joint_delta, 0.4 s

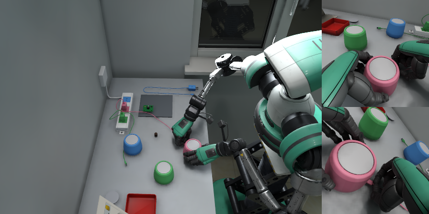R joints 33 60 -50 128 44 -60 32, 402 -121 858, -5 6 -100, 86 51 -2, 0, tips 16 40 107, 19 52 109, 7 45 62, -10 43 56, -22 42 51. L joints 13 25 -60 133 -20 -78 103, 359 -53 885, 27 -60 -76, -92 -40 -1, 77, tips 18 -5 124, 23 -97 125, 5 -97 125, -12 -89 121, -27 -91 109. Torso joints 271. Base. Camera 574 716 1962, -6 -70 -71, -100 9 -1

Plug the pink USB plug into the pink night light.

R501502502497502502498507t502490499i499511498m500499507r500498506l501498508 L500500502501509497495504t501503500i500498500m500497500r500497500l500498499 B500500500
